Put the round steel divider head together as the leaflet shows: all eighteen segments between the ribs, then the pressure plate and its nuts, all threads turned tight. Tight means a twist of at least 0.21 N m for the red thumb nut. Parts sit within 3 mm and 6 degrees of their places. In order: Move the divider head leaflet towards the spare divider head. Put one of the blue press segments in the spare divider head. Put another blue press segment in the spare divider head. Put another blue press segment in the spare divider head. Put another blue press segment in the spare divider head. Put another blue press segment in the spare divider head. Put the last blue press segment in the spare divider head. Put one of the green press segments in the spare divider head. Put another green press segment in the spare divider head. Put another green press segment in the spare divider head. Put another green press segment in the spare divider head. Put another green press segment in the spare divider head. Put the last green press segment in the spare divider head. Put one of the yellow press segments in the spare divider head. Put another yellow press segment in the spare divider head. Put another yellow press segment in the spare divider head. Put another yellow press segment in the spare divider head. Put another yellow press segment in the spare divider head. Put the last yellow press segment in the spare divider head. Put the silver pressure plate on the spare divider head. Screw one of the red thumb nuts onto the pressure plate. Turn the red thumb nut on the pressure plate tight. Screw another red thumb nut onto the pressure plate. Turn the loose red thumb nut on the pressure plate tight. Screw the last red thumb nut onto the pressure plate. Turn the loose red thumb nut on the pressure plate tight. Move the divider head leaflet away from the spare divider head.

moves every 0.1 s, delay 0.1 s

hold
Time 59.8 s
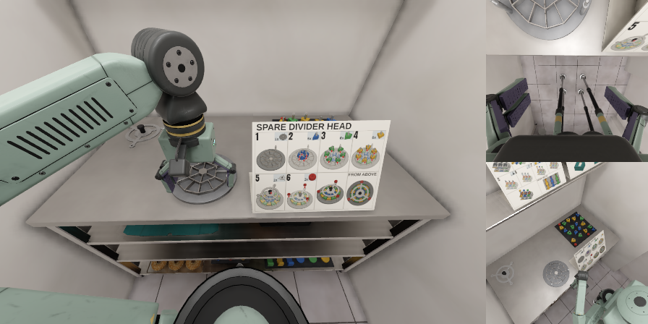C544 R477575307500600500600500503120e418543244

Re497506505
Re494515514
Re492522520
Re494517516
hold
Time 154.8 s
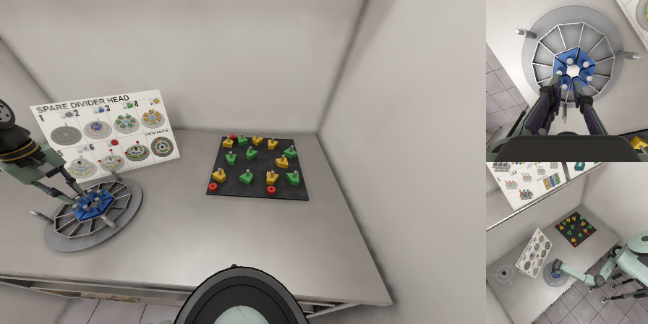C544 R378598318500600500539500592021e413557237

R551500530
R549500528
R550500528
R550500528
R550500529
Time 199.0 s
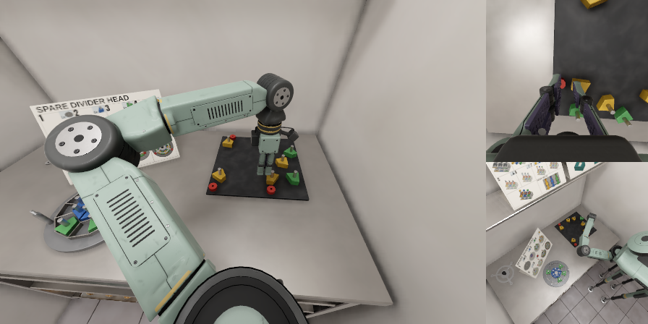C544 R520598345499600500498500600020e441547304

R553506515
R546508513
R537511511
R525512508
R513511505
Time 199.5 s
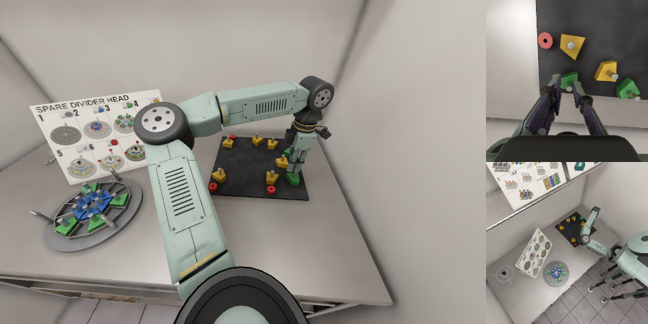C544 R546602352499600499498501600020e463548320

R504507503
R501503501
hold
hold
R499508500
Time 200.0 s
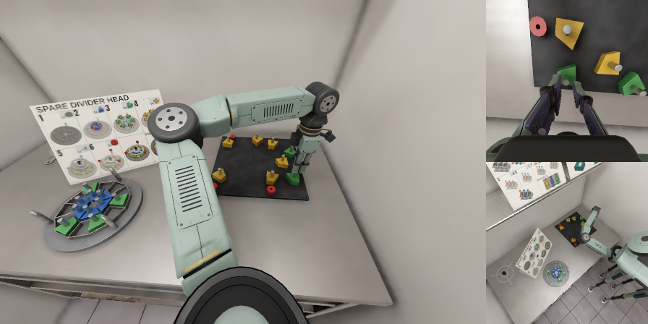C544 R550605353500600500498500600020e466550322

R499516500
R499519500
R500515500
R500512499
R500508500
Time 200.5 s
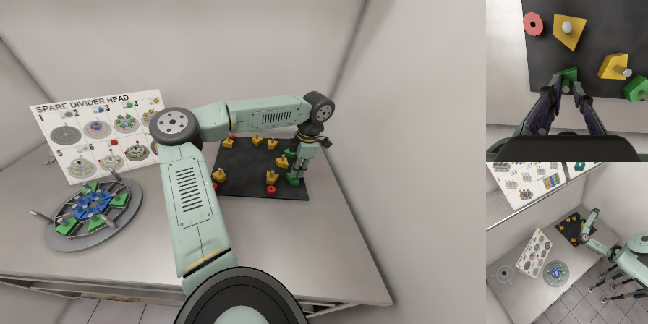C544 R550612353500600500498500600020e465553322

hold
hold
R500500500500500500486
hold
hold
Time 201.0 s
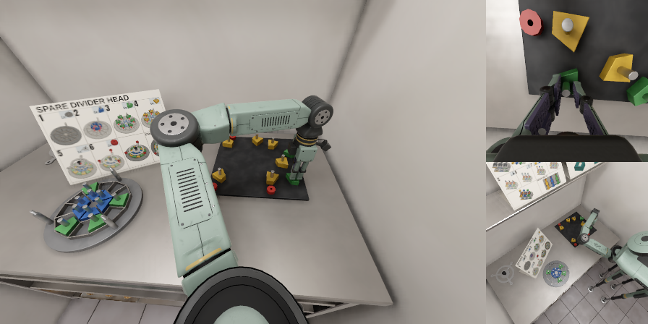C544 R550614353500600500498500600017e465554323

hold
hold
hold
hold
hold
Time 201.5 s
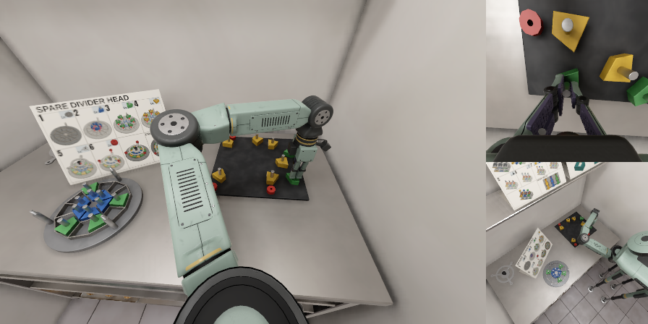C544 R550614353500600500498500600011e465554323

hold
hold
R499491500
R497480500
R488467499500501500500
R477462498
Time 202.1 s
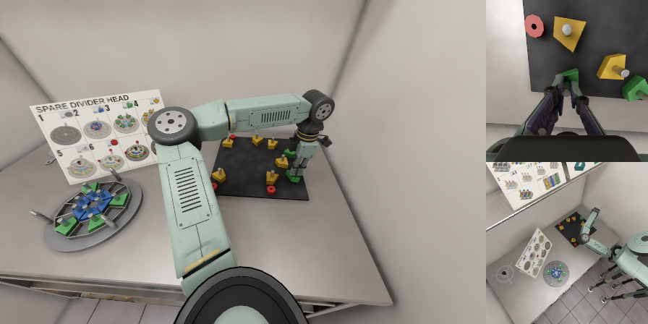C544 R549608353500600500498500600010e464552322

R463465497500501500500
R454474496500502500500
R448484496500503500500
R444491497499504501500
R444497496499503501500
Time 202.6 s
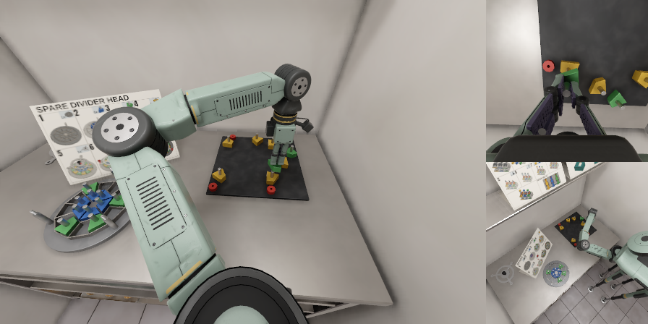C544 R526594351501600501502499600010e449547310

R443500496499504501500
R444500496500504500500
R444500496500504501500
R444500496500504501500
R444501496499504501500e476503464
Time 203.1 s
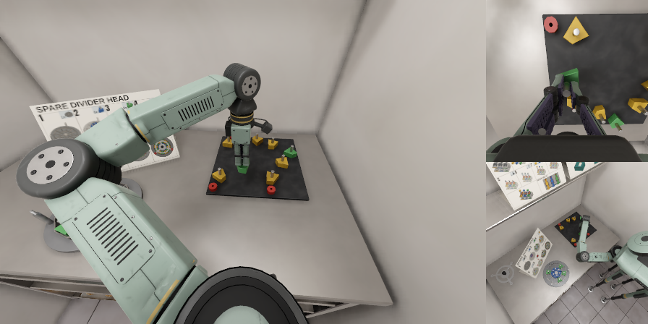C544 R497593349500600501509499600010e430552294

R443501496499505500500e479496460
R444500496500505500500
R444500496500505501500
R444500496500504501500e489496466
R445499496500504501500e492492468
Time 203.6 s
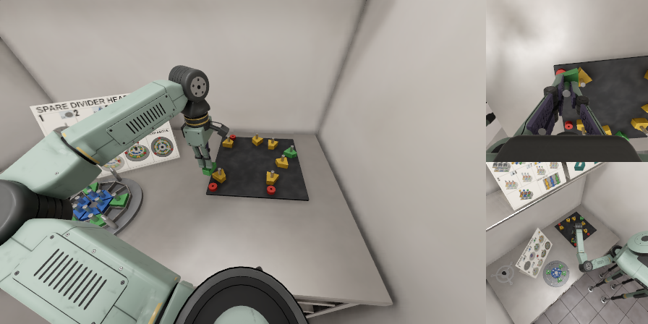C544 R467594347501600500518500598010e419555275

R443499496500504501500e492500472
R443500496500505500500e492507477
R444501496500505500500e495500478
R445500496500504501500e499491480
R444499496500504501500
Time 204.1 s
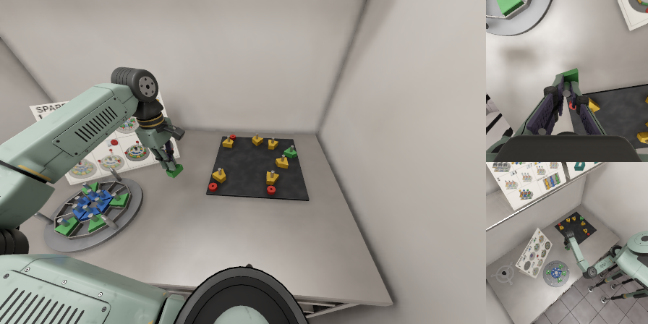C544 R437594344501600500526500597010e415555260

R443500497500504501500
R445501497500504501500
R445503496500503501500
R444505496500503501500
R445508497501503501500
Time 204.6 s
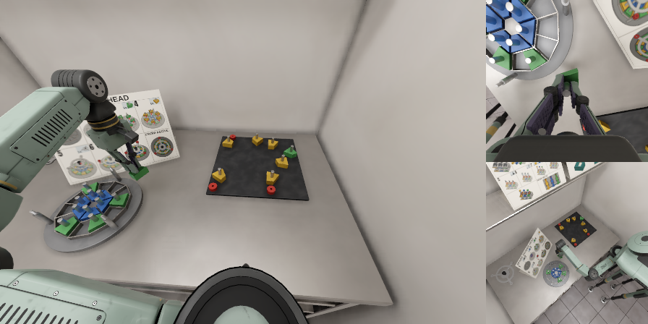C544 R407595342501600500532500595010e414556255

R448511497501503501500
R456516497500502501500
R465520498
R479519500500501501500
R491516501
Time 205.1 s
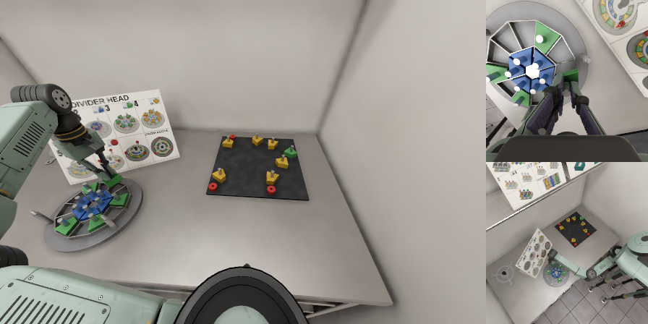C544 R383603340501600500536500593010e413561257

R498508501
R500503501
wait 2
R500501500
R501503500500501500500
R501505500500502500500
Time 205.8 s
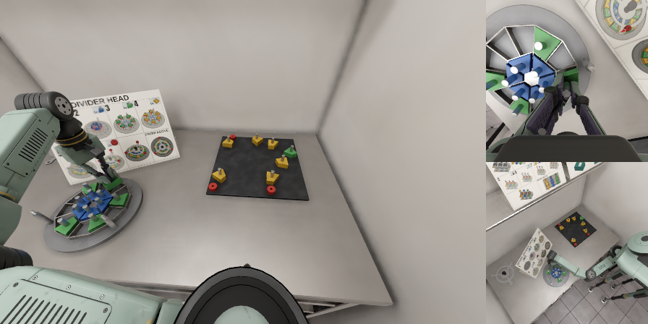C544 R382606340500600500536500593010e413563257

R500506500500502500500
R500506500
R500506500
R500505500
R500505500
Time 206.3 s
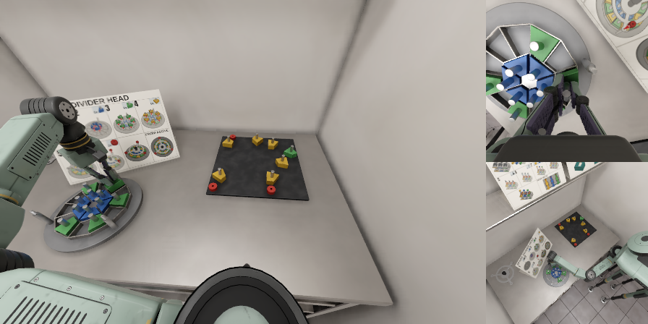C544 R382609340500600500538500592010e412564256

R500505500
R500506501
R500505501
R500504501
R501503501
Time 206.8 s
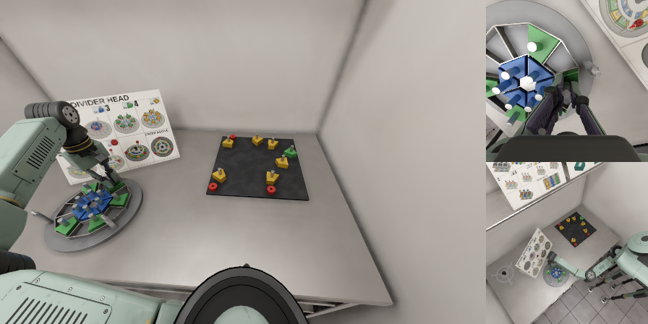C544 R382611340500600500539500592010e412565256

R501503501
R501503501501500500510
hold
hold
hold
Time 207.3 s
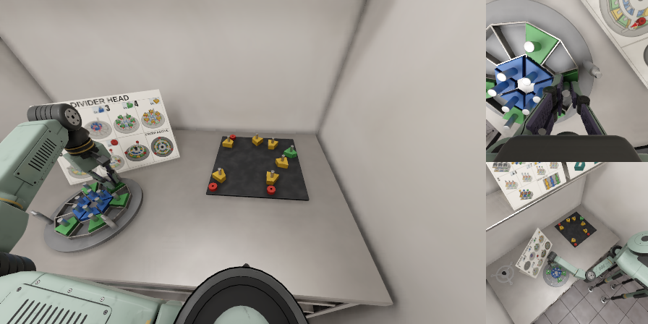C544 R382613340500600500539500592019e412566256

hold
hold
hold
hold
R500491500
R500480500
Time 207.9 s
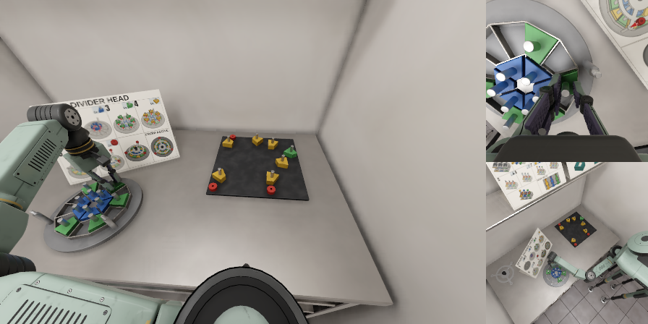C544 R382613340500600500539500592021e412566256

R502466500
R507460502
R526472508
R544489514499501500500
R554499516
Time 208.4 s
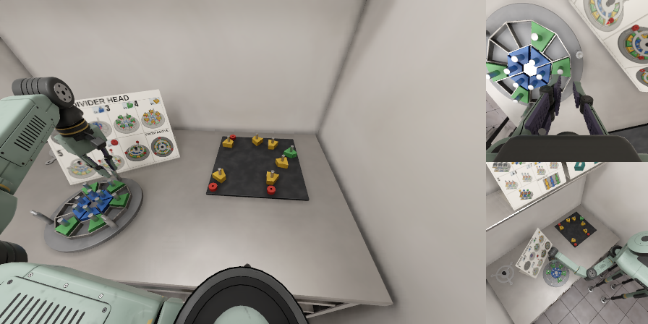C544 R390598342500600501539500592021e414559258

R556500516500501500500
R555500516500501499500
R556500517500502499500
R555500517
R555500516500501499500
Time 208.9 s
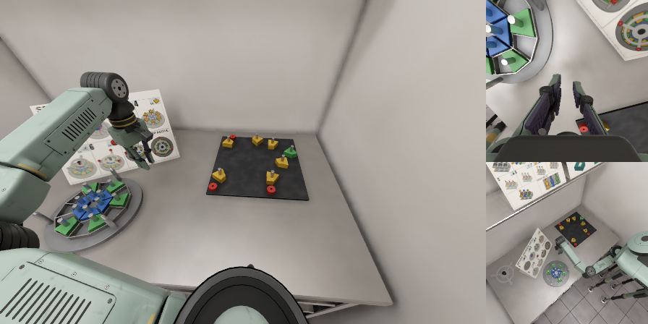C544 R419598351499600500541500591021e415557262

R555500516500501499500
R555500516500502499500
R554500516
R556500516
R554500516500501500500
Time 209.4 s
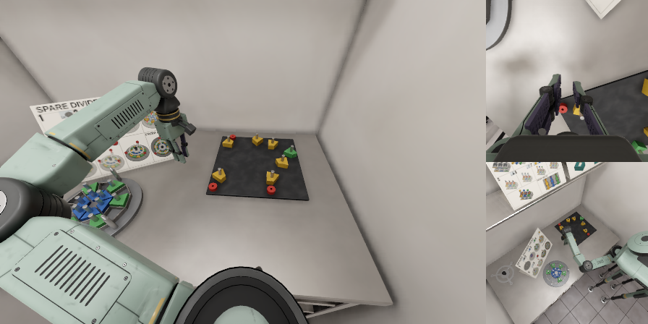C544 R448597360500600500543500590021e419555274

R554500516500502500500
R555500516
R554500516501502499500
R554500516
R555500516500502499500
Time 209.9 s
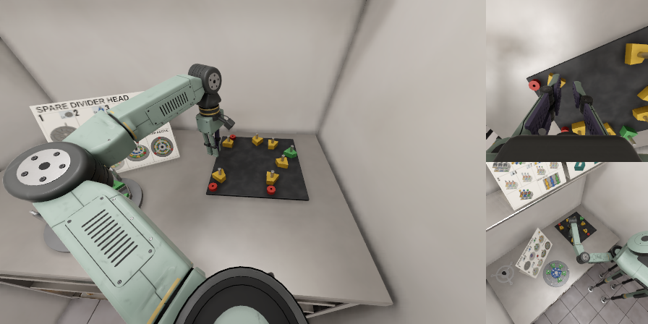C544 R477598369500600500546500589021e429552291

R553500516
R555500516500501500500
R556500516501501500500
R556500516501502500500
R554500516
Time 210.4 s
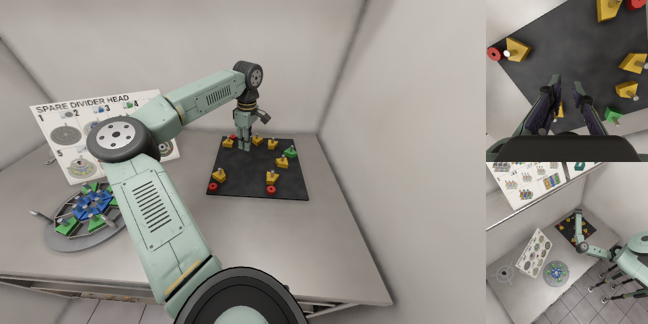C544 R506598377500600500548501588021e445551309

R554500517
R554502517501501499500
R554503516501502499500
R554505516
R554506516501501500500
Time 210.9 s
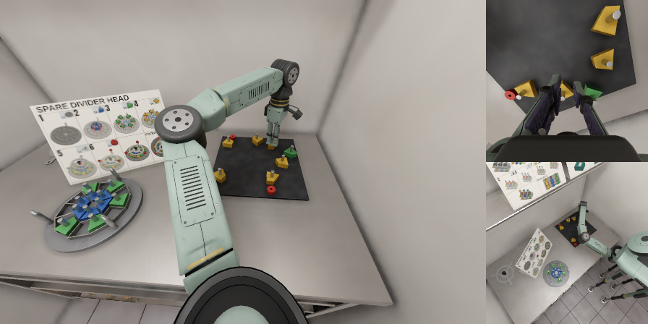C544 R534598386500600500550500587021e468551323

R547509514
R538512511
R525514508
R513512505
R504507502
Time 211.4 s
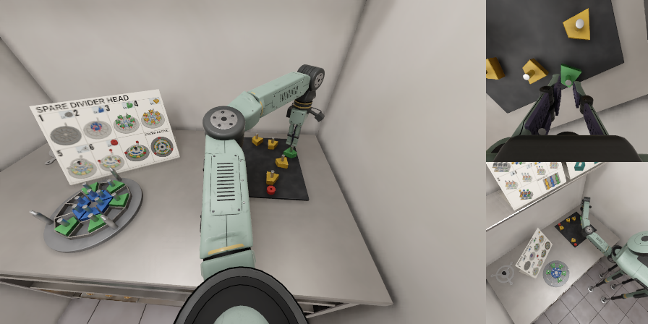C544 R554604392500600500550500586021e489555330

hold
hold
hold
R500508501
R500516501
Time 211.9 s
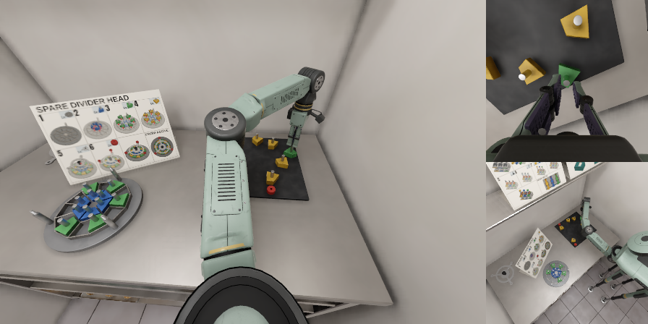C544 R555605392500600500550500586021e490556330

R499519501
R499516500
R500512500
R501509500
R500504500
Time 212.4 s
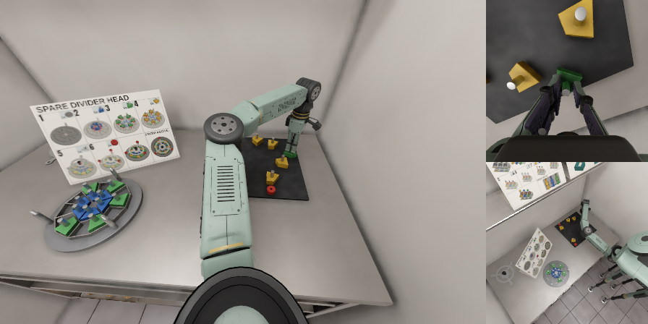C544 R555614392500600500550500586021e489560331

hold
hold
R500500500500500500486
hold
hold
hold
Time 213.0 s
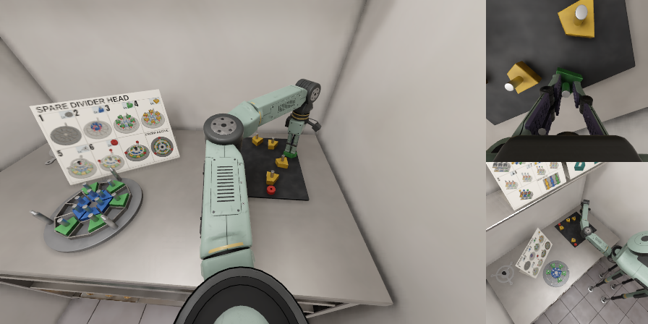C544 R555614392500600500550500586017e488560331

hold
hold
hold
hold
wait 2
R499490500
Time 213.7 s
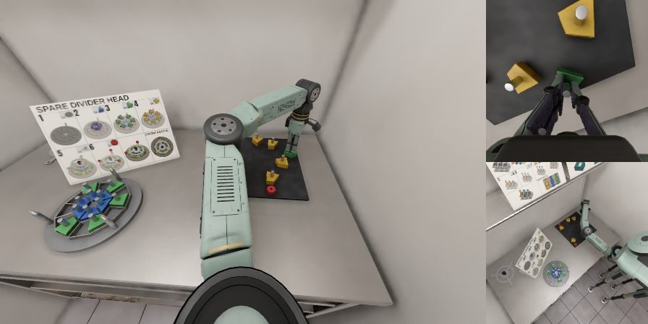C544 R555614392500600500550500586011e488560331

R496480499
R487468495500499500500
R475463490499498500500
R463465486499497500500
R455473484499496500500
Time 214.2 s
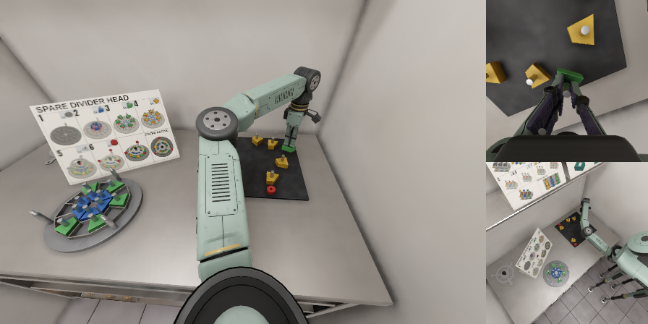C544 R549603390500600501549500587011e484554329

R451482482500495500500
R448488481499494500500e453487477
R448493480499493500500
R448496480499493500500
R447498481499492500500
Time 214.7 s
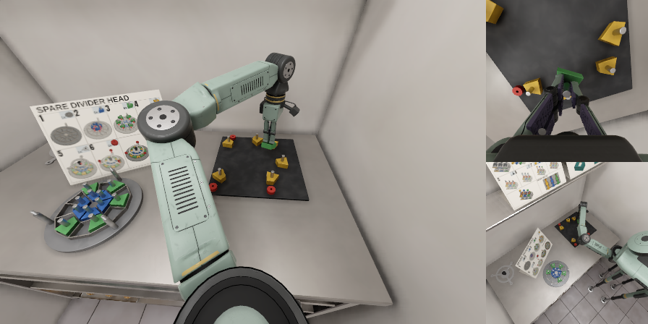C544 R524593381500600501540499591011e460547318

R446499481499492500500
R447500480499492500500
R447501480499491501500
R446501480499490501500
R448500481499491500500
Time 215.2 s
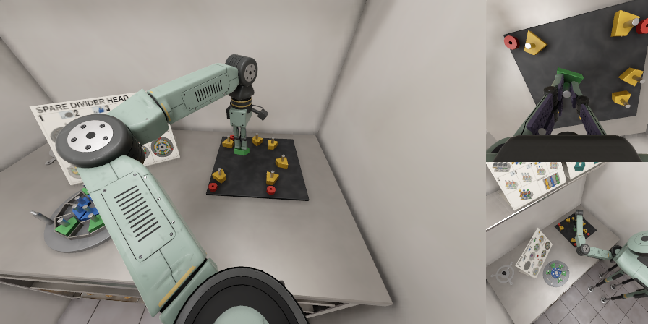C544 R496593370500600501526499596011e439547301

R446500480499491500500
R446500480499490500500
R447500480500490500500
R449500481500491500500
R448500481499490501500
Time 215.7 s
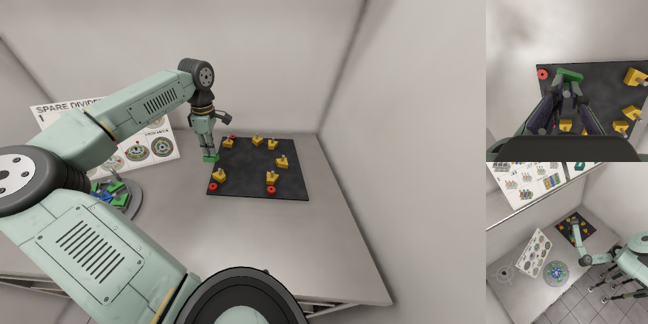C544 R465593358500600501507499600011e423549277

R447500481499490501500
R447500481500490500500
R447500481500490500500
R447500480500490500500
R447500480500491501500
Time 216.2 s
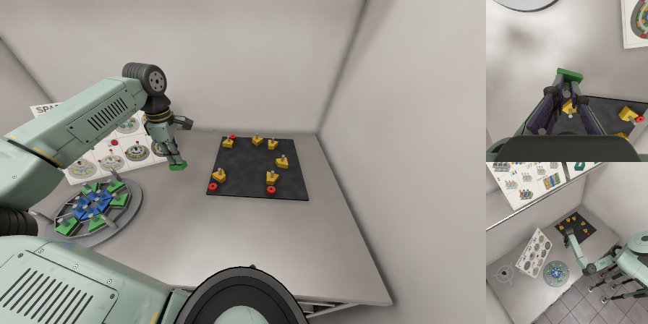C544 R440593349501600500491500600011e417551263

R447499480500491501500
R448500481499491501500
R447500480499491500500
R447500481500491500500
R446499481500491501500
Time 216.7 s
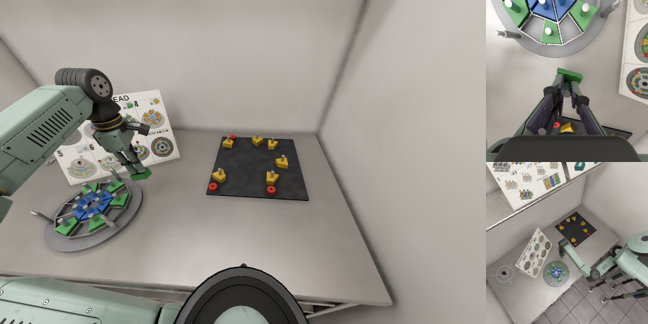C544 R412593338501600500474500597011e415553251

R449500481500492501500
R448501481500493501500
R447501480500493501500
R446502480500493501500
R448503481500494501500
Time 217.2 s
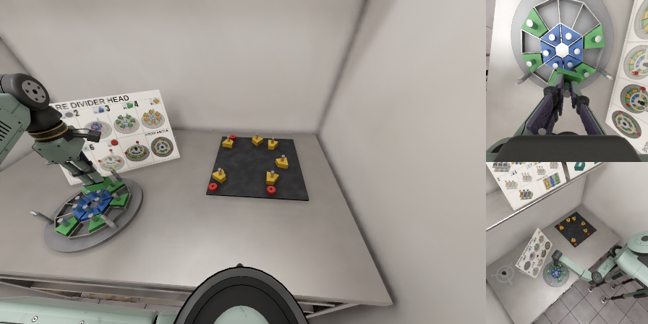C544 R384593328501600500460500592011e414555246

R448506482500495501500
R451509483500495501500
R464518487
R479525493500498501500
R491525498
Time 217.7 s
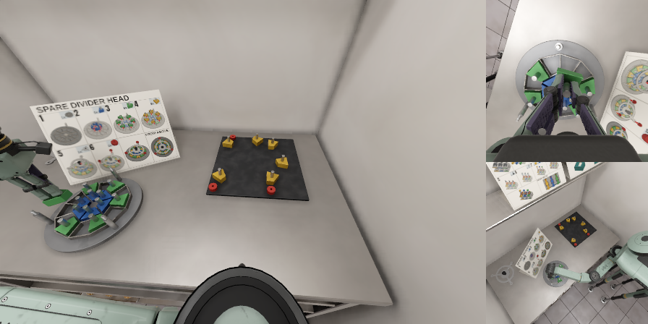C544 R358599318501600500452500588011e413559249

R498518500
R501509501
hold
hold
R500500500
R500502500
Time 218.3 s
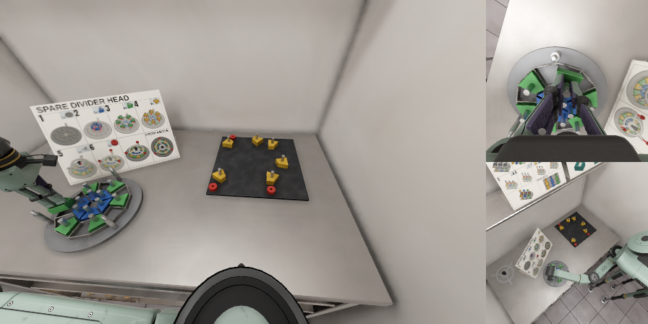C544 R357606317500600500451500587011e412562248

R500504500
R499505500500499500500
R499506500
R500506500
R500506500
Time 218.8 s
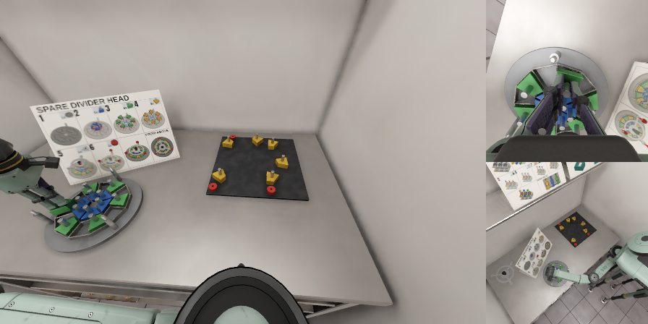C544 R356608317500600500450500587011e412563248

R500506500
R500506500
R501506501
R500506501
R500504501
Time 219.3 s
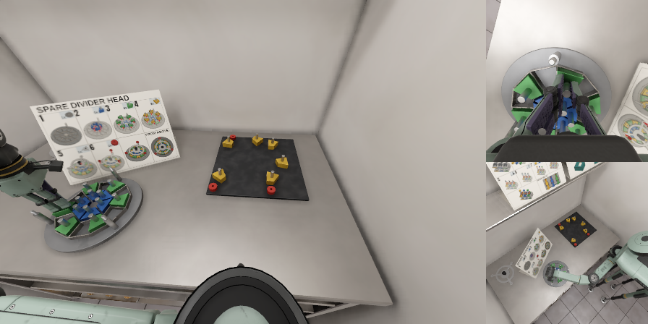C544 R357611317500600500451500587011e412564247

R500503501
R500503501
R500503501500499500510
R500502501500499500509
R500501501
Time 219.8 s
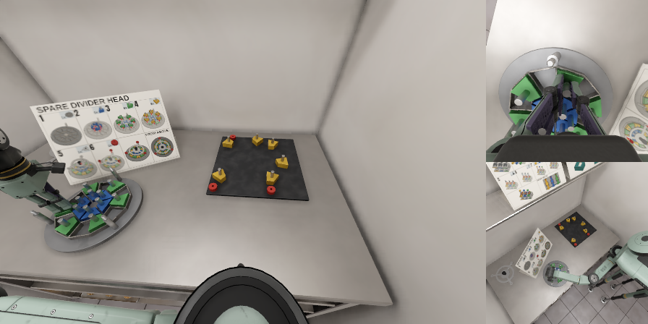C544 R356613317500600500450500587013e411565247

hold
hold
hold
R500490500
R502480500
R510471502
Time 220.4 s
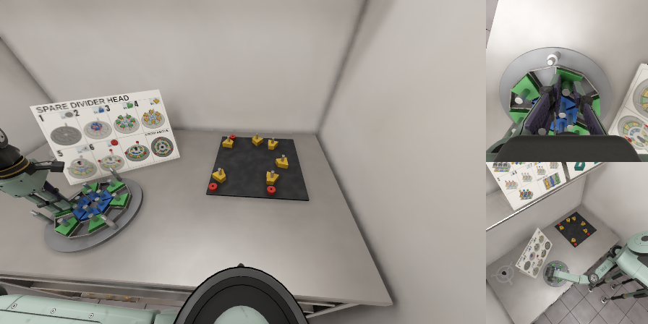C544 R357611317500600500450500587020e412565247

R521471504
R536479507
R549491510
R555498511
R556499511
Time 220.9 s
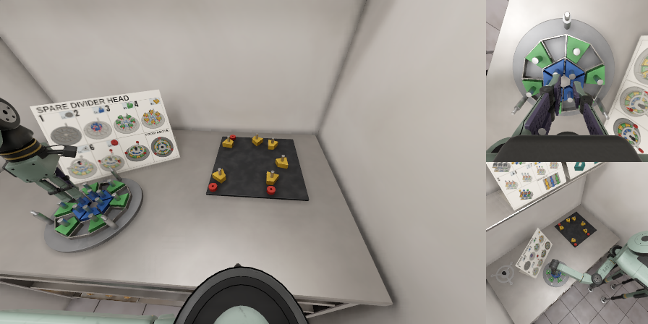C544 R374601321499600500450500587020e413558243

R558500511
R557500511e502495495
R558500512e502494500
R556500512e502493503
R557500512
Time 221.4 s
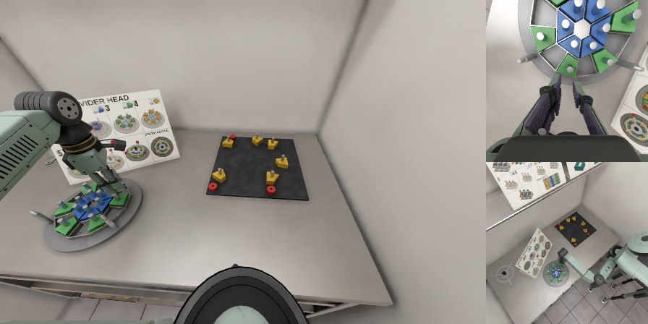C544 R404600327499600500450500587020e414555239

R557500512
R557501512
R556501512
R558500512
R557500512
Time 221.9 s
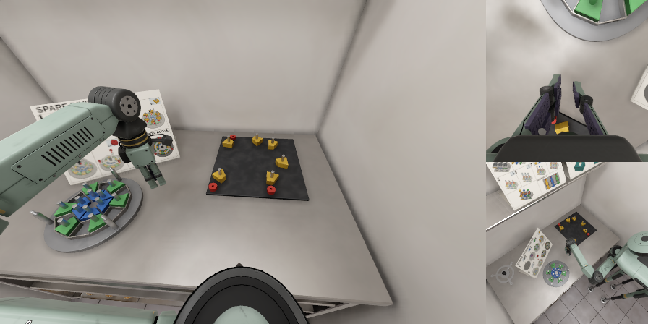C544 R433600333499600500450500587020e415552245

R557500512
R557500511
R557500511
R558500512e507503539
R556500512e508506541
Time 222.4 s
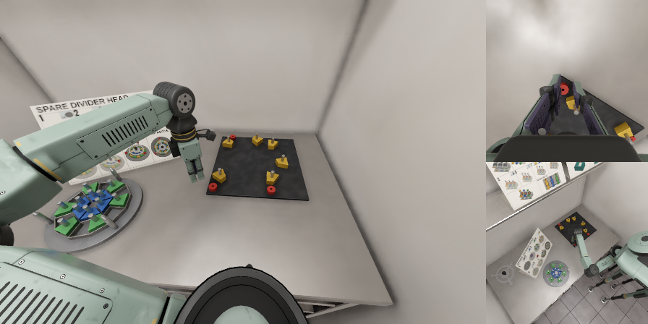C544 R464600339499600499450500587020e418546260

R556500512
R555500511e516501542
R556500511e518508546
R557501512e523505546
R556502512
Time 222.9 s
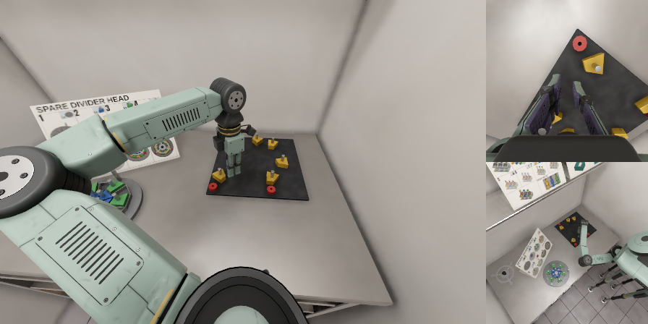C544 R493600346500600499450500587020e426548283

R557503511
R555503511e532502540
R549505510e529513538
R541507508e526512531
R528509505
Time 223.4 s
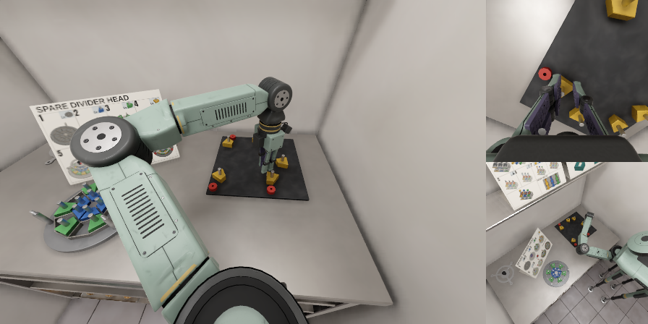C544 R522602352500600499450501587020e442549306

R516508503
R507506502
hold
hold
hold
R500508500
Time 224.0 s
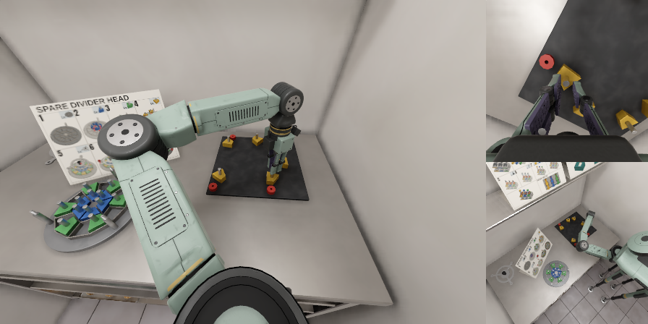C544 R528605353500600500450500587020e448551311

R501516500
R501519501
R500516501
R500511500
R500508500
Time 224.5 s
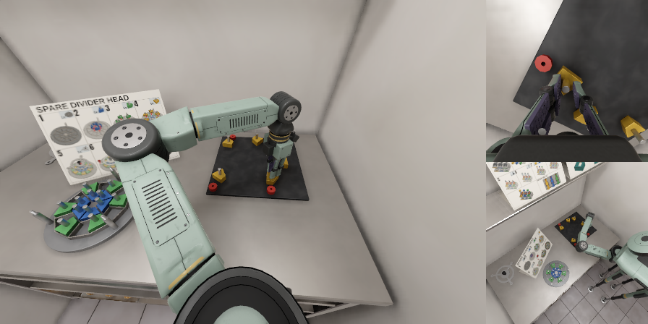C544 R528612353500600499450500587020e447554312

hold
hold
hold
R500500500500500500486
hold
hold
